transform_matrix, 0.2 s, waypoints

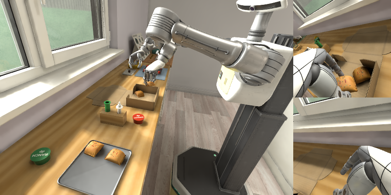R 684 -227 127, -20 68 -71, 98 10 -18, 23, tips 14 24 134, 16 78 136, 7 47 80, -11 44 71. L 533 -29 102, 5 -4 -100, -62 -78 0, 21, tips 14 -24 134, 16 -76 135, 7 -47 72, -11 -45 64. Base. Camera 400 825 468, 15 -86 -48, -98 -21 7
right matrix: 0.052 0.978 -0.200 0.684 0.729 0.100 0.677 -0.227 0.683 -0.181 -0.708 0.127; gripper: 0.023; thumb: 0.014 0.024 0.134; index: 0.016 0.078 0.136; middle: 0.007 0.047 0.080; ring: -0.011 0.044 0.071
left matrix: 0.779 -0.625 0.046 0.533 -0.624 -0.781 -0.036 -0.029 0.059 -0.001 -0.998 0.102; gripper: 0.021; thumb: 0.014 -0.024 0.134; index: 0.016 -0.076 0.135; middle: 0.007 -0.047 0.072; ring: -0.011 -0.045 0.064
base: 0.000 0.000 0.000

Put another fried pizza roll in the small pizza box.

right matrix: 0.051 0.978 -0.200 0.684 0.729 0.100 0.677 -0.227 0.682 -0.181 -0.708 0.127; gripper: 0.022; thumb: 0.015 0.024 0.134; middle: 0.006 0.047 0.080; ring: -0.011 0.044 0.072
left matrix: 0.779 -0.625 0.047 0.533 -0.624 -0.781 -0.036 -0.029 0.059 -0.001 -0.998 0.097; gripper: 0.007; thumb: 0.012 -0.029 0.133; index: 0.016 -0.072 0.135
